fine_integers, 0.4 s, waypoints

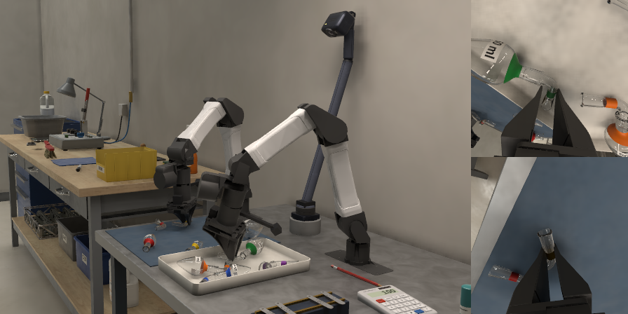R 303 -248 865, -4 -4 -100, -71 70 0, 14. L 351 132 870, 7 -35 -93, 78 61 -17, 23. Camera 1057 1299 1331, -51 -85 -14, -85 52 1
30276,-24772,86527,11881,-28542,293,1418,35080,13237,86953,12308,26217,-4338,2298

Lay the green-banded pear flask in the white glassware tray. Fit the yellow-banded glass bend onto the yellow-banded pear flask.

30270,-24778,86527,11903,-28512,347,1050,35936,12898,90418,12313,26215,-4335,3704
